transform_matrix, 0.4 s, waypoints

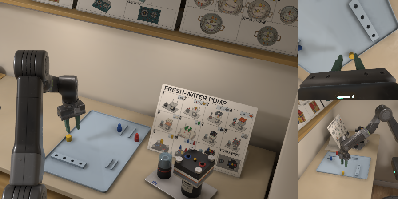R 623 82 87, 0 -1 -100, -72 69 0, 35. Base. Camera -711 -540 1219, 81 17 -56, 23 -97 4
matrix: -0.692 -0.722 -0.003 0.623 -0.722 0.692 -0.007 0.082 0.007 -0.003 -1.000 0.087; gripper: 0.035
base: 0.000 0.000 0.000

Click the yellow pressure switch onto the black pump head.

matrix: -0.689 -0.725 -0.002 0.629 -0.725 0.689 -0.004 0.113 0.004 -0.001 -1.000 0.063
